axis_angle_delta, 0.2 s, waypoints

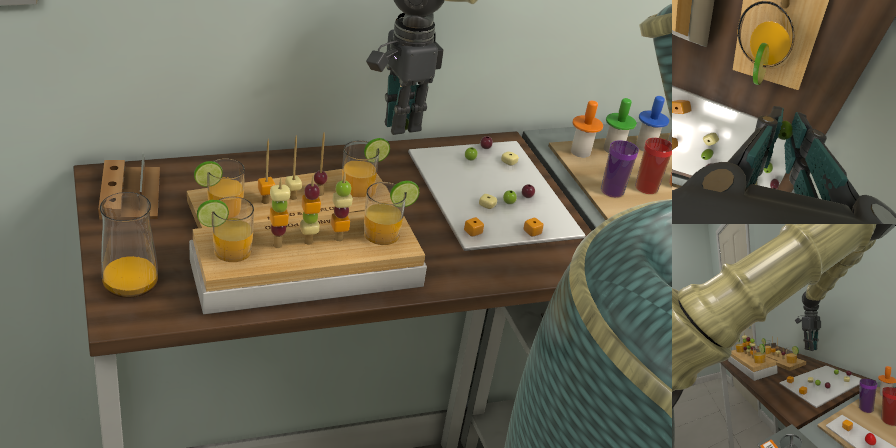R 755 -232 112, -1 0 -100, 96 -29 -1, 15. Base. Camera -300 770 955, 62 -51 -59, -60 -80 7

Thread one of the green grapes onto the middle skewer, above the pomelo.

position: 0.3 4.3 2.5; rotation: 0.91 0.41 -0.04 0.1; gripper: 0.9
base: 0.0 0.0 0.0
